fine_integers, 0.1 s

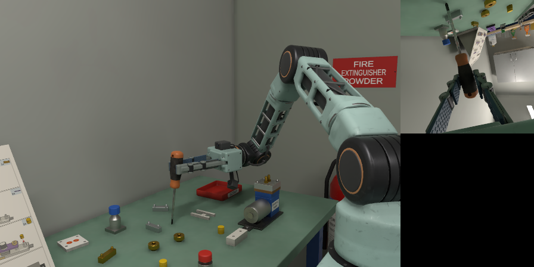R 540 -109 159, 34 94 -1, -94 34 -1, 32. Base. Camera -69 605 402, 59 -79 -16, -80 -60 -2
53997,-10934,15902,-9586,13551,9341,3227,0,0,0

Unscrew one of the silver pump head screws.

54080,-10978,15449,-10567,15017,8589,2460,-5,-18,-3
